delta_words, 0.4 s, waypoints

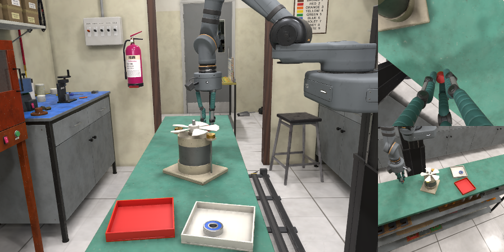R 66 279 1104, 1 100 -1, -99 1 11, 20. Base. Camera 1232, -1 24 97, 100 3 0

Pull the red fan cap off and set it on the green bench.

R right 4 down 70 away 19 tipaway 1 cw 19 close 9 B500500500
